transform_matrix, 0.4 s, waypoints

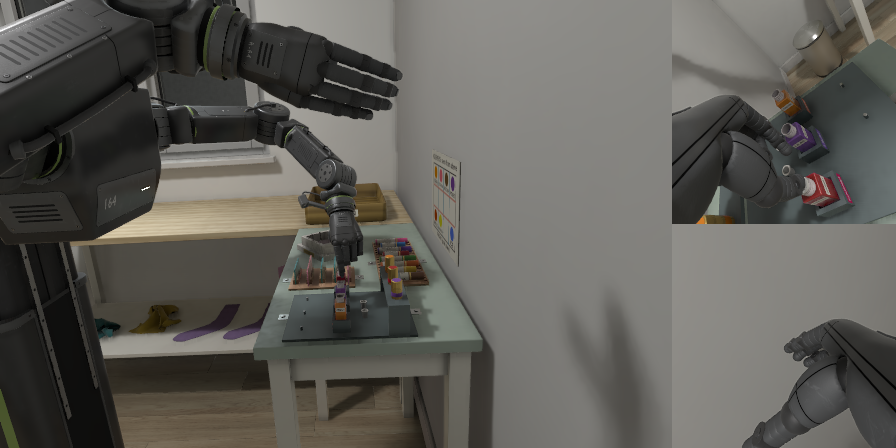R 519 -240 436, 72 66 -20, 61 -74 -29, 81, tips 13 -10 103, 18 89 104, 3 90 105, -11 90 102, -24 88 86. L 475 111 78, 0 1 -100, -15 99 1, 12, tips 11 -22 104, 13 -56 105, 5 -37 62, -8 -34 55, -18 -33 50. Base. Camera 508 -695 398, -4 96 -27, 100 3 -6
right matrix: 0.337 0.605 0.722 0.519 -0.086 -0.743 0.663 -0.240 0.938 -0.285 -0.198 0.436; gripper: 0.081; thumb: 0.013 -0.010 0.103; index: 0.018 0.089 0.104; middle: 0.003 0.090 0.105; ring: -0.011 0.090 0.102; little: -0.024 0.088 0.086
left matrix: -0.989 -0.151 -0.001 0.475 -0.151 0.989 0.008 0.111 -0.001 0.008 -1.000 0.078; gripper: 0.012; thumb: 0.011 -0.022 0.104; index: 0.013 -0.056 0.105; middle: 0.005 -0.037 0.062; ring: -0.008 -0.034 0.055; little: -0.018 -0.033 0.050
base: 0.000 0.000 0.000

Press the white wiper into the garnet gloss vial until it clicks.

right matrix: 0.338 0.604 0.721 0.521 -0.085 -0.744 0.663 -0.240 0.937 -0.285 -0.200 0.435
left matrix: -0.989 -0.150 -0.005 0.474 -0.150 0.989 0.004 0.112 0.004 0.005 -1.000 0.062; thumb: 0.013 -0.023 0.104; index: 0.012 -0.056 0.105; little: -0.018 -0.033 0.049
